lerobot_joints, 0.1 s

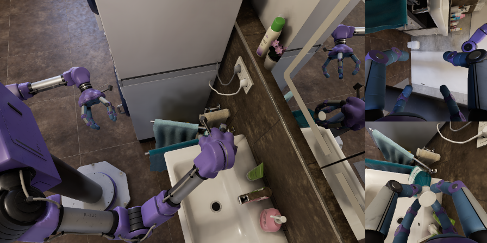R joints 34 27 101 93 -131 113, 680 -328 1089, 44 30 -85, 61 -79 4, 35, tips 0 -26 177, 27 -1 178, 0 28 177, -27 1 178. L joints -23 23 116 -119 98 -76, 326 97 874, -1 -94 -34, 63 -27 72, 111, tips 0 65 179, 65 0 179, 0 -65 179, -66 0 179. Camera 333 -483 1958, 28 31 -91, 84 -54 7
{"right_j1.pos": 34.3, "right_j2.pos": 26.6, "right_j3.pos": 100.7, "right_j4.pos": 93.0, "right_j5.pos": -131.1, "right_j6.pos": 113.4, "right_grip.pos": 18, "right_thumb_x.pos": 0.0, "right_thumb_y.pos": -26.3, "right_thumb_z.pos": 177.3, "right_index_x.pos": 27.0, "right_index_y.pos": -0.8, "right_index_z.pos": 177.5, "right_middle_x.pos": -0.3, "right_middle_y.pos": 28.1, "right_middle_z.pos": 177.3, "right_ring_x.pos": -27.2, "right_ring_y.pos": 0.6, "right_ring_z.pos": 177.8, "left_j1.pos": -23.2, "left_j2.pos": 23.3, "left_j3.pos": 116.0, "left_j4.pos": -118.9, "left_j5.pos": 98.2, "left_j6.pos": -76.3, "left_grip.pos": 57, "left_thumb_x.pos": 0.0, "left_thumb_y.pos": 65.2, "left_thumb_z.pos": 178.7, "left_index_x.pos": 65.5, "left_index_y.pos": 0.0, "left_index_z.pos": 178.9, "left_middle_x.pos": 0.0, "left_middle_y.pos": -65.5, "left_middle_z.pos": 178.9, "left_ring_x.pos": -65.7, "left_ring_y.pos": 0.0, "left_ring_z.pos": 178.6}

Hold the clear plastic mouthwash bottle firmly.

{"right_j1.pos": 27.7, "right_j2.pos": 31.9, "right_j3.pos": 107.2, "right_j4.pos": 102.3, "right_j5.pos": -125.1, "right_j6.pos": 112.7, "right_grip.pos": 10, "right_thumb_x.pos": 0.0, "right_thumb_y.pos": -1.2, "right_thumb_z.pos": 161.5, "right_index_x.pos": -10.2, "right_index_y.pos": 2.1, "right_index_z.pos": 151.5, "right_middle_x.pos": 0.4, "right_middle_y.pos": -10.9, "right_middle_z.pos": 151.4, "right_ring_x.pos": 11.7, "right_ring_y.pos": -1.3, "right_ring_z.pos": 150.1, "left_j1.pos": -22.7, "left_j2.pos": 12.7, "left_j3.pos": 107.9, "left_j4.pos": -122.9, "left_j5.pos": 101.0, "left_j6.pos": -81.4, "left_grip.pos": 57, "left_thumb_x.pos": 0.0, "left_thumb_y.pos": 65.5, "left_thumb_z.pos": 178.8, "left_index_x.pos": 66.2, "left_index_y.pos": 0.0, "left_index_z.pos": 178.7, "left_middle_x.pos": 0.0, "left_middle_y.pos": -66.2, "left_middle_z.pos": 178.6, "left_ring_x.pos": -66.1, "left_ring_y.pos": 0.0, "left_ring_z.pos": 178.7}
